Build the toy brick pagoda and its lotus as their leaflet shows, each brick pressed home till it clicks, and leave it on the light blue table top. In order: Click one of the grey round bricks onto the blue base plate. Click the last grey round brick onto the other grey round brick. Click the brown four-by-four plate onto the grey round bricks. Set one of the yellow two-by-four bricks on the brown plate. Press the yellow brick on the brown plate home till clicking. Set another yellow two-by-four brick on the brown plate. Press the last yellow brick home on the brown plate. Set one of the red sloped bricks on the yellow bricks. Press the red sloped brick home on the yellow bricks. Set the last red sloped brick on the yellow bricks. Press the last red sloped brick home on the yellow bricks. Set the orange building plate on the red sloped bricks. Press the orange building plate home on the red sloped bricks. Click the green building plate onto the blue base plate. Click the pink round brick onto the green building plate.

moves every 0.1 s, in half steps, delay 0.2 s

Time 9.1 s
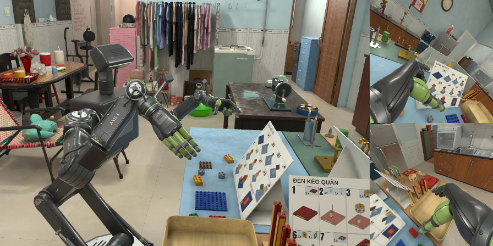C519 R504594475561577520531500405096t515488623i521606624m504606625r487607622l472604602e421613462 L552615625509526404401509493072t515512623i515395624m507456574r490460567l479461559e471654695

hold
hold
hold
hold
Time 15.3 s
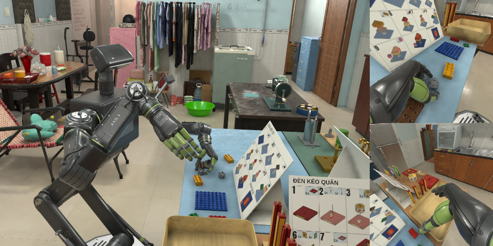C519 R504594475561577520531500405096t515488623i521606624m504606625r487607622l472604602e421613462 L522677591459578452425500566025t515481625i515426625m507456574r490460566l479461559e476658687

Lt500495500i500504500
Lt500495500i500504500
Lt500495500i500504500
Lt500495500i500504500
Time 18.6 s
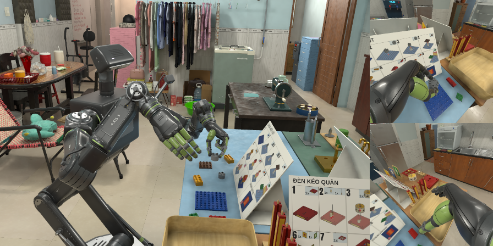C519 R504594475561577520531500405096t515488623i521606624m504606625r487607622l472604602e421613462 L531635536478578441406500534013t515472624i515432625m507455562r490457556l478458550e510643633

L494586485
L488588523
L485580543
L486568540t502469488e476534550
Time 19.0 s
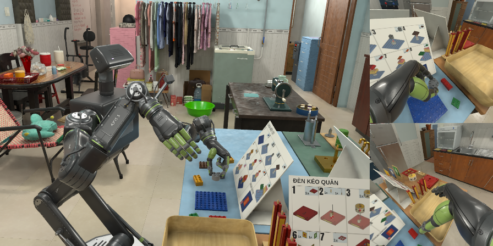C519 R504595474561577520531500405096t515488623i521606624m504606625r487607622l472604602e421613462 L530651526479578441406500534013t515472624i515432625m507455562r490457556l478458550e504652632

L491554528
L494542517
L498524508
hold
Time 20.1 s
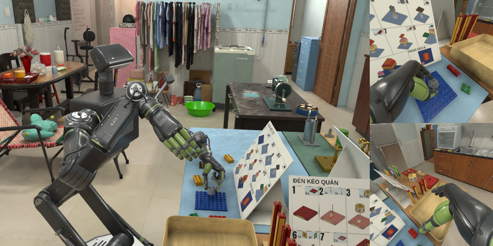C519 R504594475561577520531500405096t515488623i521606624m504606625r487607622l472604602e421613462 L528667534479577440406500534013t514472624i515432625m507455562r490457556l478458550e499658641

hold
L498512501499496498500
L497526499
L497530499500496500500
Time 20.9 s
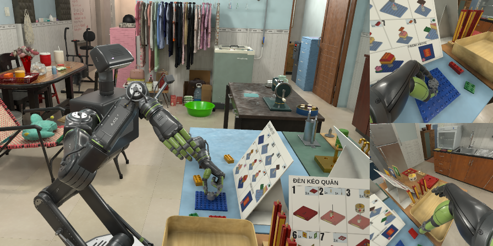C519 R504594475561577520531500405096t515488623i521606624m504606625r487607622l472604602e421613462 L528673533481578440405501531013t514472624i515432625m507455562r490457556l478458550e497661642

hold
L500500500499500498500
L500502500
L498504501497500499500
L499504503
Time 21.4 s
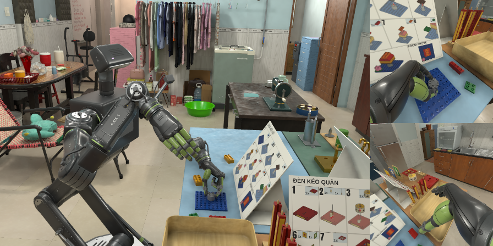C519 R504594475561577520531500405096t515488623i521606624m504606625r487607622l472604602e421613462 L528673533481577439405502531013t514472624i515432625m507455562r490457556l478458550e496662642

L500504504
L500506504
hold
hold
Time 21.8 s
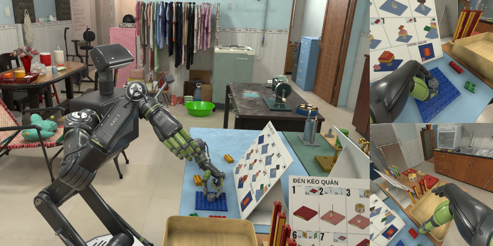C519 R504594475561577520531500405096t515488623i521606624m504606625r487607622l472604602e421613462 L528674533481577438405502531013t514472624i515432625m507455562r490457556l478458550e496662642

L500508504504500500500
L500512504
L500514504506500499500
L500518504
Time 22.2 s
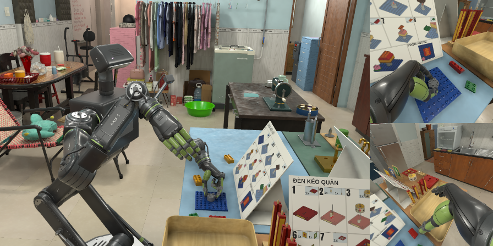C519 R504594475561577520531500405096t515488623i521606624m504606625r487607622l472604602e421613462 L528675533482577439405502532013t515472624i515433625m507455562r490457556l478458550e496662642

L500518504506500499500
L499520507506498499500
hold
hold
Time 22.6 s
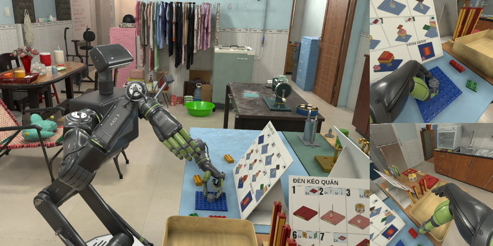C519 R504594475561577520531500405096t515488623i521606624m504606625r487607622l472604602e421613462 L528675533483579441405503532013t516473624i515433625m507455562r490457556l478458550e496662642

L500518504505500502500
hold
hold
L500514504501498502500t499476492i504524492
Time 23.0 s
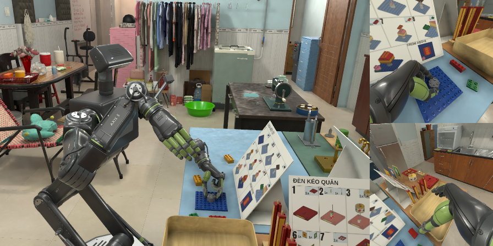C519 R504594475561577520531500405096t515488623i521606624m504606625r487607622l472604602e421613462 L528675534483579442405503532013t517472624i515433625m507455562r490457556l478458550e496662641

L499510503497498504500t499492498i501509498
L498506501496500505500t500501500i500499500
L497502499497500502500t500503500i499497500
L497502499498500501500t500504500i499495500
Lt499514500i500486500m500501505r500502504l500502504
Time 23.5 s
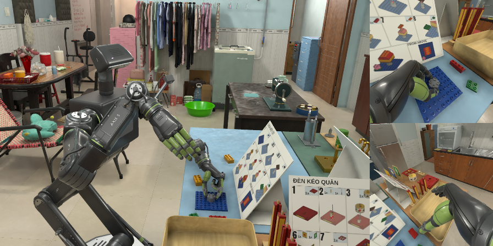C519 R504594475561577520531500405096t515488623i521606624m504606625r487607622l472604602e421613462 L528676533481577440405502531016t517475624i516431625m507455562r490457556l478458550e496663642

Lt498515500i500489500m500501506r500501504l500501503
Lt498515499i500494500m500500506r500502507l501502506
L499496503t499503500m499500506l501501502
Lt500498500m499500506r500500504l501502503
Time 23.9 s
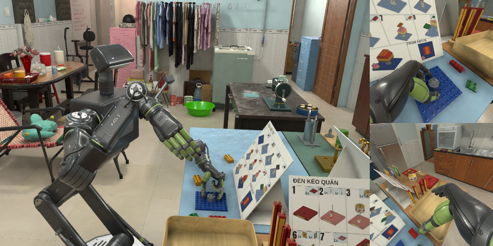C519 R504594475561577520531500405096t515488623i521606624m504606625r487607622l472604602e421613462 L528676533481577439405502531034t516487624i515419625m507456567r490458559l478459553e495663642

L499496503t500496500i500501500r500500502l501501503
L499492503r500500502
L500468504500496500500r500500502l500500502e512488498
L506444510500492500500r500500502
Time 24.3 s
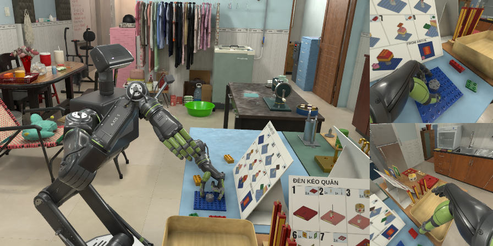C519 R504594475561577520531500405096t515488623i521606624m504606625r487607622l472604602e421613462 L528676533481577439405502531034t516487624i515420625m506456574r490459564l479462558e495663642

L527438531500488500500
L548446553500486500500
L562466570501484502500
L566484577501482502500
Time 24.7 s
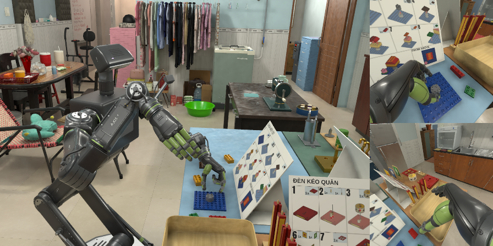C519 R504594475561577520531500405096t515488623i521606624m504606625r487607622l472604602e421613462 L532665537486577438403502525033t515486624i515420625m506456574r490459566l479461559e499658644

L560496586501480502500e503486558
L547498593500482500500
L528496599500482500500
L509498603503482501500
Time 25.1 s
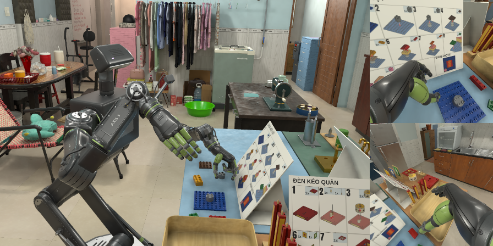C519 R504595475561577520531500405096t515488623i521606624m504606625r487607622l472604602e421613462 L546663554493578437401500511033t515486624i515420625m506456574r490459566l479461559e500655657

L491498603503482501500
L479500597502484499500
L476502584500486500500
L478502572501488502500
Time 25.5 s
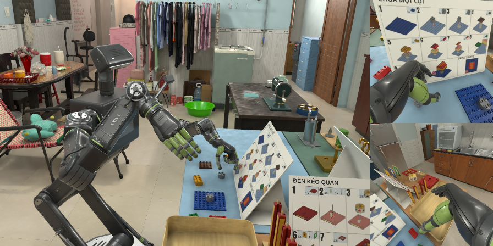C519 R504594475561577520531500405096t515488623i521606624m504606625r487607622l472604602e421613462 L548662576501578438400500498033t515486624i515420625m506456574r490459566l479461559e493654674

L482508554501490502500e473482550
L487514537500494500500
L493510520
hold
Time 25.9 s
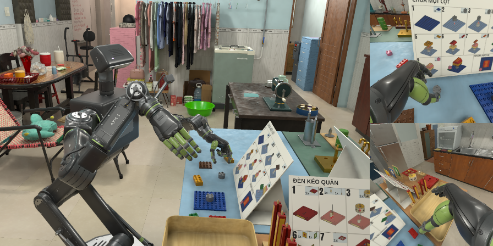C519 R504594475561577520531500405096t515488623i521606624m504606625r487607622l472604602e421613462 L544664590506578438401500489033t515486624i515420625m506456574r490459566l479461559e486651685

hold
hold
hold
hold
L497500499
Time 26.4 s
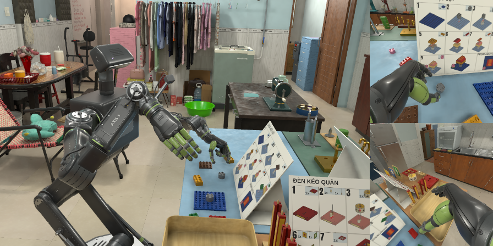C519 R504594475561577520531500405096t515488623i521606624m504606625r487607622l472604602e421613462 L543665592507578438401500489033t515486624i515420625m506456574r490459566l479461559e486651686

hold
hold
L498498501500498500500
hold
L499500498
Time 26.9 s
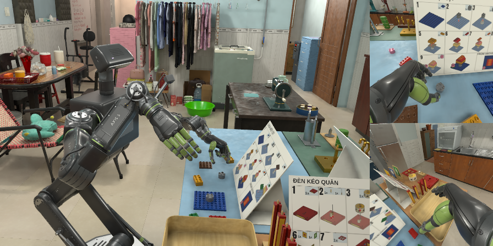C519 R504594475561577520531500405096t515488623i521606624m504606625r487607622l472604602e421613462 L543665591507578438401500488033t515486624i515420625m506456574r490459566l479461559e486651686

L502514483500496500500
L503528469500490500500
L501538465500488500500
L500542472500490500500
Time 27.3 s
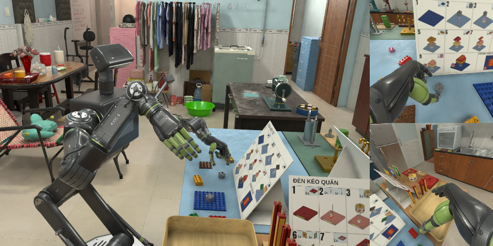C519 R504594475561577520531500405096t515488623i521606624m504606625r487607622l472604602e421613462 L544668588509578439401500485033t515486624i515420625m506456574r490459566l479461559e486655681

L499540487500494500500
L499532498
L498516501
hold
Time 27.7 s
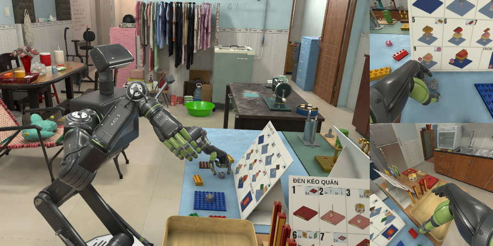C519 R504594475561577520531500405096t515488623i521606624m504606625r487607622l472604602e421613462 L544677584512578439402500480033t515486624i515420625m506456574r490459566l479461559e484661677

L498500501
hold
Lt500495500i500505500
hold
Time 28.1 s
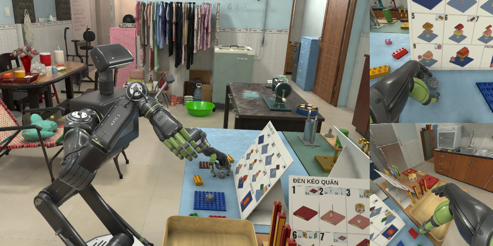C519 R504594475561577520531500405096t515488623i521606624m504606625r487607622l472604602e421613462 L544678584512578439402499480033t515486624i515420625m506456574r490459566l479461559e484661676

L498500501i500505500
Lt500496500i500505500
Li500505500
Lt500497500i500505500
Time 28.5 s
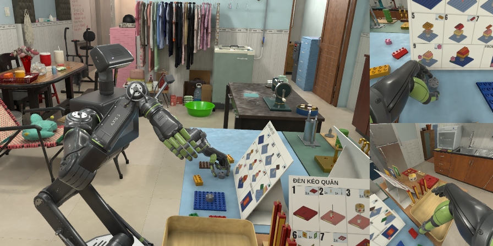C519 R504594475561577520531500405096t515488623i521606624m504606625r487607622l472604602e421613462 L544678584512579439402499480025t516481624i515426625m506456574r490459566l479461559e483661676

Lt499497500i499505500
Lt499497500i499505500
Lt500497500i500505500
Lt500496500i500506500
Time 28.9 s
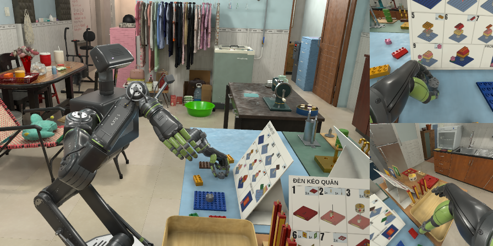C519 R504594475561577520531500405096t515488623i521606624m504606625r487607622l472604602e421613462 L544678584512578439402499480019t515478624i515431626m506456574r490459566l479461559e483661676

Lt500501500i500502499
Lt501489498i502512497m500500499r500500498l500499499
Lt502476493i504523491m500500497r500500497l501499498
Lt503467488i505530487l501499497
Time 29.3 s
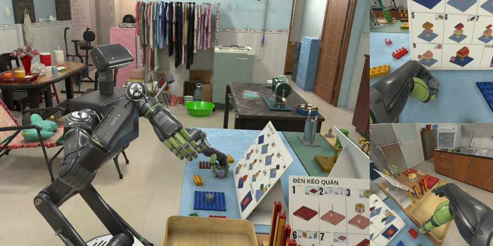C519 R504594475561577520531500405096t515488623i521606624m504606625r487607622l472604602e421613462 L544678584512578439402500480017t515478624i515434625m506456574r490459566l479461559e483661676

Lt503468489m500500497r500500497
Lt503468489i504530487m500500497r500500497l500500498
Lt504469489i503530487m500500497r500500497l500500498
L499494503m500500497r500500497l500500498
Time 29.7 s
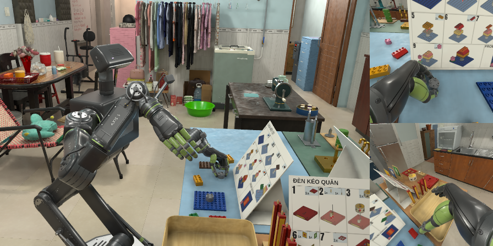C519 R504594475561577520531500405096t515488623i521606624m504606625r487607622l472604602e421613462 L544678584512578439402500480014t514475624i518435625m506456570r490459562l479460556e483661676

L499468503500502500500
L500438500500504500500t506469489m500500497r500499497l500499498e529476502
L499414498498510501500e539464501
L498402492498514501500m500500497r500499497l500499498e544462496
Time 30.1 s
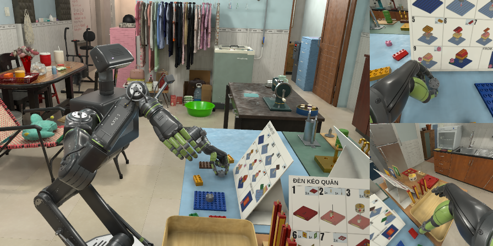C519 R504594475561577520531500405096t515488623i521606624m504606625r487607622l472604602e421613462 L544672584511578439402500482014t514475624i517435625m506456566r490459559l479460553e486659677

L491404471500518500500
L482418448500518500500
L476444424498518501500m500499499r499499499l500499499
L471468408498518501500
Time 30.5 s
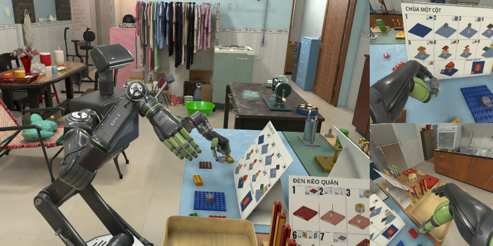C519 R504594475561577520531500405096t515488623i521606624m504606625r487607622l472604602e421613462 L542653578504578438400499493015t516475624i517435625m506456564r490458557l478459551e496652671

L469486400500520500500
L469494400500518500500
L468500401498518501500e517500420
L468504401497518499500e511498425
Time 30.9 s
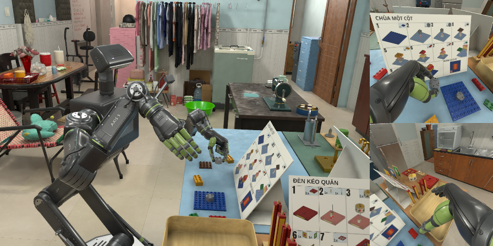C519 R504594475561577520531500405096t515488623i521606624m504606625r487607622l472604602e421613462 L536649557494578438400498507015t516475624i517435625m506455563r490458556l478458551e503653653

L471518408497518499500
L473534419498516501500
L481552446498514501500t505468488r500499500
L492562473497512499500
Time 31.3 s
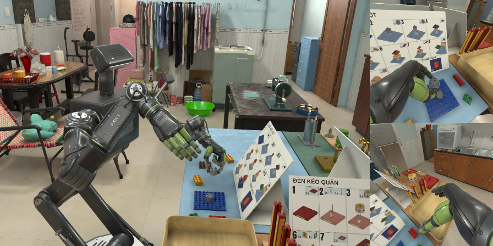C519 R504594475561577520531500405096t515488623i521606624m504606625r487607622l472604602e421613462 L529653536486578439402498520015t516475624i517435625m506455563r490458556l478458551e503654638

L498556492499508498500
L498546501500506500500
L499524503
L500508504
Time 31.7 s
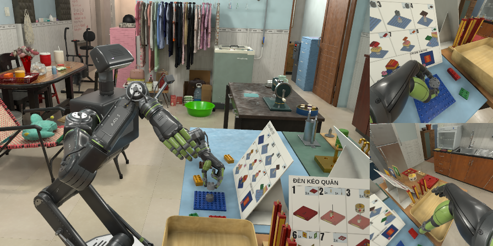C519 R504594475561577520531500405096t515488623i521606624m504606625r487607622l472604602e421613462 L528665532481577439404498527015t517475624i517435625m506455563r490457556l478458551e500658638

hold
hold
hold
hold
hold
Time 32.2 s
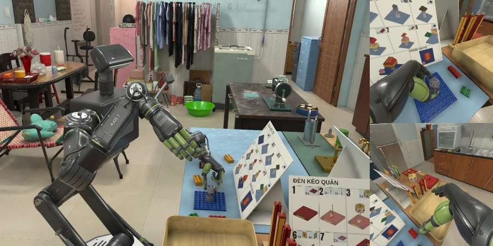C519 R504594475561577520531500405096t515488623i521606624m504606625r487607622l472604602e421613462 L528666533481577439404498528015t517475624i517435625m506455563r490457556l478458551e499659639

L499496503
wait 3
L498512505502504499500
L499526507503508498500
L499522507
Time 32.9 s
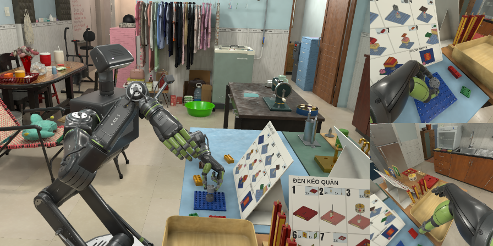C519 R504594475561577520531500405096t515488623i521606624m504606625r487607622l472604602e421613462 L528667533481578440404498529015t517475624i517435625m506455563r490457556l478458551e499659639

hold
L497498504500502500500
hold
hold
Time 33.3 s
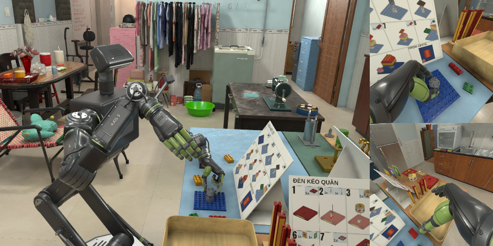C519 R504594475561577520531500405096t515488623i521606624m504606625r487607622l472604602e421613462 L528670534479578442405498531015t517475624i517435625m506455563r490457556l478458551e499659641

L498498501501502497500
L497498499503502496500
L498502501502502499500
L497504502
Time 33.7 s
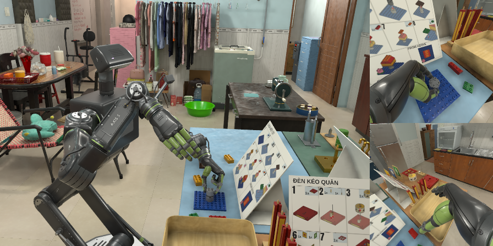C519 R504594475561577520531500405096t515488623i521606624m504606625r487607622l472604602e421613462 L528670533480579443405499532015t517475624i517435625m506455563r490457556l478458551e499659640

L498506505
L500504504
L500502504
hold
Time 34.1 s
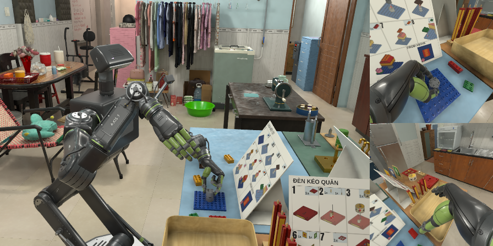C519 R504594475561577520531500405096t515488623i521606624m504606625r487607622l472604602e421613462 L528671534479579443406499533015t518475624i517435625m506455563r490457556l478458551e499659641

hold
L499504503502500499500e505494502
L500508504503500498500
L500512504506500499500
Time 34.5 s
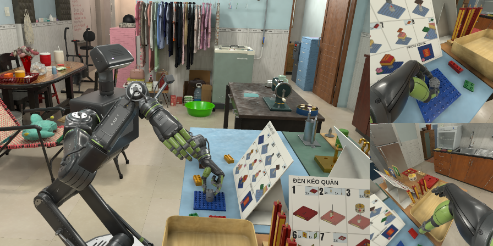C519 R504594475561577520531500405096t515488623i521606624m504606625r487607622l472604602e421613462 L528672534479580443406499533015t518475624i517435625m506455563r490457556l478458551e499659641

L500516504506500499500
L500518504506498499500
L501520506506498499500t500469489
hold
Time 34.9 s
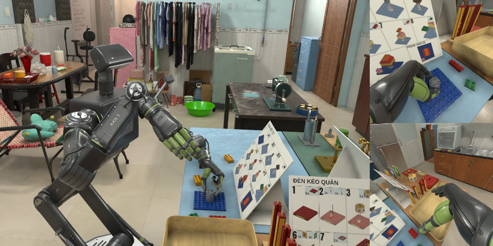C519 R504594475561577520531500405096t515488623i521606624m504606625r487607622l472604602e421613462 L528672534481581445406500533015t520475624i517435625m506455563r490457556l478458551e500658641

hold
L500514504502500503500t500476492i502523491
L499510503497500504500t500492498i500508498
L498506501496498505500t500501500i500499500
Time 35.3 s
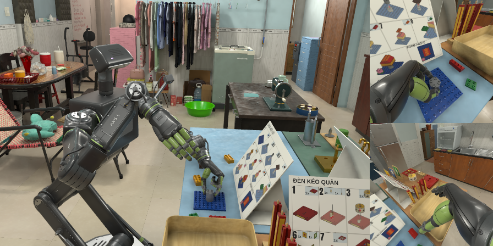C519 R504594475561577520531500405096t515488623i521606624m504606625r487607622l472604602e421613462 L528673534481582446406500533015t520475624i518435625m506455563r490457556l478458551e500658641

L497502499495498503500t500503500i500497500
L497500499t500504500i500495500
Lt498511500i499486500m500501505r500502503l500502504
L498494501t496510500i498487500m500500506r500501503l500501503
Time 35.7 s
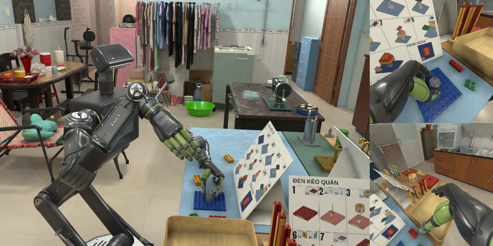C519 R504595475561577520531500405096t515488623i521606624m504606625r487607622l472604602e421613462 L528673534480580443405499533020t520479624i518432625m506455563r490457556l478458551e499659641

Lt496506500i498492500m500500506r500502506l501502506
L499496503t497501500m500500506l501500503
Lt499499500i499500500m500501505l500500503
L499494503m500501504r500500502l500500502
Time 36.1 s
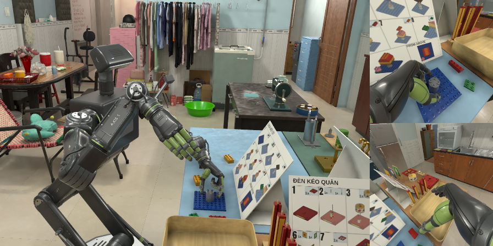C519 R504594475561577520531500405096t515488623i521606624m504606625r487607622l472604602e421613462 L528673533480579443405499533034t516487624i516420625m506456570r490459562l478460556e499659641

L499480503r500500502
L499462503r500500502
L498454501r500500502l501500501
L498456501
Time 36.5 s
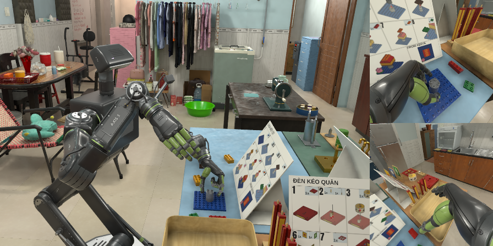C519 R504594475561577520531500405096t515488623i521606624m504606625r487607622l472604602e421613462 L528669534480579443405499533033t516487624i515420625m506457574r490459564l478460558e500658641

L499472503
Ll500501501
L499496503
hold
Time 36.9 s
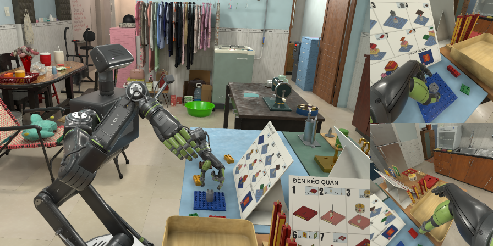C519 R504594475561577520531500405096t515488623i521606624m504606625r487607622l472604602e421613462 L528663534480580443405499533033t516487624i515420625m506457574r490459566l479461560e502656639

hold
Lt499502501i499496501
Lt499510501i499488501
Lt499519500i500483500
Lt500521499i501482498
Lt501516498i501485497
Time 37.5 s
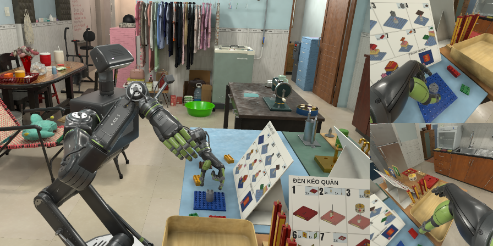C519 R504594475561577520531500405096t515488623i521606624m504606625r487607622l472604602e421613462 L528663533480579443405499533048t515496625i514409626m506457574r490459566l479461560e502656639

hold
Lt500503499i500496499
hold
hold
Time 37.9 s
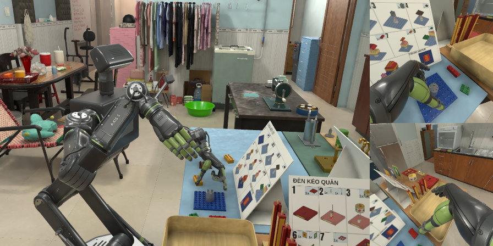C519 R504594475561577520531500405096t515488623i521606624m504606625r487607622l472604602e421613462 L528663533480579443405499533071t515512623i515394623m506457574r490459566l479461560e502656639

L500498528506514499500t500490501i500506502
L501498555513526495500t500484501i500512502
L501496568514530492500t500485498
L500496569514532492500t500489494i500512497
L500496569514534492500i500509493
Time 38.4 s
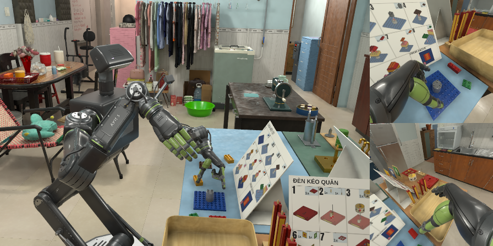C519 R504594475561577520531500405096t515488623i521606624m504606625r487607622l472604602e421613462 L528663541475583451410499544055t515500624i515403626m506457574r490459566l479461560e504652648

L500498566514532492500t500492500i500506501l500500499
L499498567513532490500t500500499i500499500l501500500
L499498567512534489500i500501497
L499498567512532489500t499503497
